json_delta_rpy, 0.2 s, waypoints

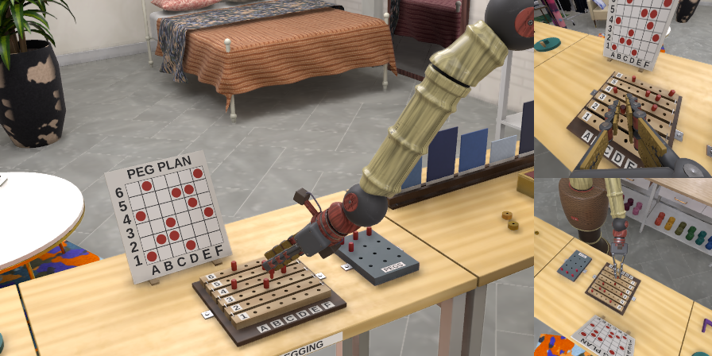R 579 504 111, 70 28 -65, 37 -93 0, 11. Camera -404 1189 851, 75 -52 -41, -59 -81 -5

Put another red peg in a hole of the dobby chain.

{"arm": {"position": {"x": -2.6, "y": 30.8, "z": -16.6}, "rotation": {"roll": -0.1, "pitch": 0.1, "yaw": 2.0}, "grip": 0.00}}
